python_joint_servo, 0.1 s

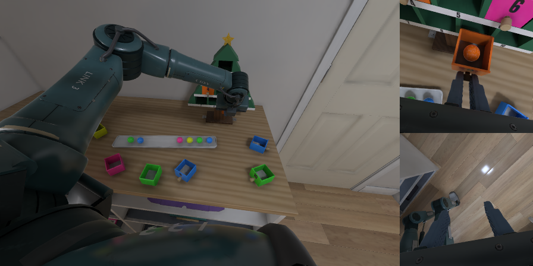R joints 19 125 -41 134 104 -56 36, 248 -420 118, -1 0 -100, -26 -97 1, 60. L joints 106 23 -120 84 -107 63 -93, 622 152 121, 50 18 -85, 32 -95 0, 12. Torso joints 404. Base. Head 26 43. Camera 104 36 487, 66 32 -68, 44 -90 0
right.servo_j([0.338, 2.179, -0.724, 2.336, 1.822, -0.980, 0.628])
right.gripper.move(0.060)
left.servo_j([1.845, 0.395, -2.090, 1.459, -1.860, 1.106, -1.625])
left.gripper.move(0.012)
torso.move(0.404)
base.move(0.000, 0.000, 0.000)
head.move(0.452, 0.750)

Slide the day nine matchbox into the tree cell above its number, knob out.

left.servo_j([1.838, 0.396, -2.087, 1.445, -1.861, 1.094, -1.634])
left.gripper.move(0.008)
